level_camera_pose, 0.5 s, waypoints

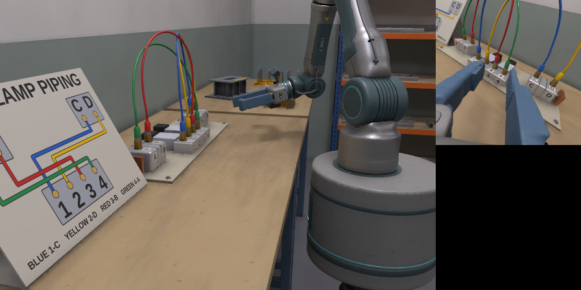R 60 254 1345, -96 20 -21, -21 1 98, 45. Base. Camera 374, 0 28 96, 100 0 0
R515564586404520479479501598045 B500500500

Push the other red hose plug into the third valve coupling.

done
